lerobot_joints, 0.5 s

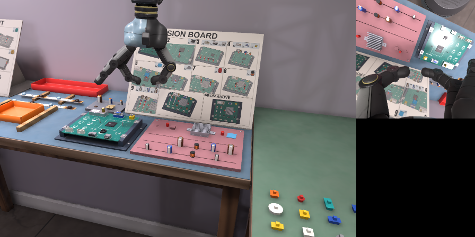R joints 43 41 31 102 -26 46 -101, 685 -221 134, -2 3 -100, -21 98 4, 25, tips 0 -25 158, 30 124 157, 0 23 160, -30 124 156. Torso joints 526. Camera -27 -426 379, 89 14 -43, 16 -99 2
{"j1.pos": 42.8, "j2.pos": 41.1, "j3.pos": 31.0, "j4.pos": 101.8, "j5.pos": -25.9, "j6.pos": 46.2, "j7.pos": -101.3, "grip.pos": 17, "thumb_x.pos": 0.0, "thumb_y.pos": -25.4, "thumb_z.pos": 157.7, "index_x.pos": 30.3, "index_y.pos": 124.5, "index_z.pos": 157.0, "middle_x.pos": 0.0, "middle_y.pos": 23.2, "middle_z.pos": 160.3, "ring_x.pos": -30.3, "ring_y.pos": 124.5, "ring_z.pos": 156.5, "t1.pos": 526.3}

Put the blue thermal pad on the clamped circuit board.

{"j1.pos": 39.1, "j2.pos": 39.9, "j3.pos": 18.1, "j4.pos": 98.9, "j5.pos": -13.8, "j6.pos": 43.5, "j7.pos": -60.7, "grip.pos": 17, "thumb_x.pos": 0.0, "thumb_y.pos": -25.5, "thumb_z.pos": 158.3, "index_x.pos": 30.3, "index_y.pos": 125.1, "index_z.pos": 157.3, "middle_x.pos": 0.0, "middle_y.pos": 23.4, "middle_z.pos": 160.2, "ring_x.pos": -30.3, "ring_y.pos": 124.5, "ring_z.pos": 156.4, "t1.pos": 526.4}
